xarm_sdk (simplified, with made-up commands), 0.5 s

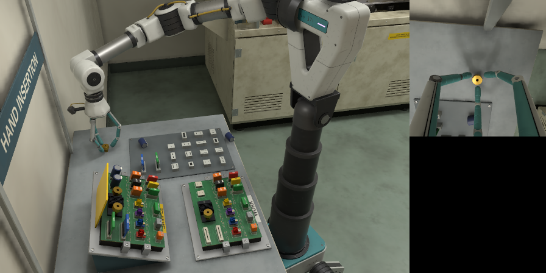R 608 -377 21, 0 0 -100, -67 -74 0, 36, tips 0 -24 200, 21 12 199, -21 12 199. Base. Camera 758 748 892, -35 -71 -61, -89 45 -1
arm.set_servo_cartesian([607.7, -377.5, 21.2, 179.7, 0.1, -42.2])
arm.set_gripper_position(173)
arm.move_thumb(0.0, -24.0, 199.6)
arm.move_index(21.4, 11.9, 199.2)
arm.move_middle(-21.0, 12.3, 199.2)
base.move(0.0, 0.0, 0.0)

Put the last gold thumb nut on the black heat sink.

arm.set_servo_cartesian([607.9, -377.0, 21.1, 179.8, 0.1, -42.2])
arm.set_gripper_position(38)
arm.move_thumb(0.0, -13.3, 199.5)
arm.move_index(12.0, 6.6, 199.1)
arm.move_middle(-11.5, 6.3, 199.1)
